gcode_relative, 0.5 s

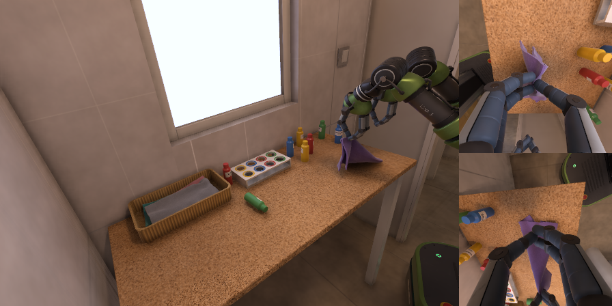R 493 -41 154, 9 -4 -100, -90 43 -10, 0, tips 0 -5 145, 12 3 146, -12 4 147. L 570 120 155, 8 -3 -100, 90 -43 9, 0, tips 0 6 142, 12 -9 145, -12 -8 145. Base. Camera 504 949 517, 53 -72 -45, -84 -53 -13

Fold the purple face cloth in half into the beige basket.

T1 G91 G1 X5.1 Y10.4 Z-5.7 A0.2 B0.5 C0.0 S34.1
T1 M100 (thumb) 0.0 -24.7 1.2
T1 M100 (index) 0.0 24.1 0.7
T1 M100 (middle) 0.0 25.1 0.9
T2 G91 G1 X5.4 Y11.4 Z-6.9 A0.2 B0.5 C0.0 S0.0
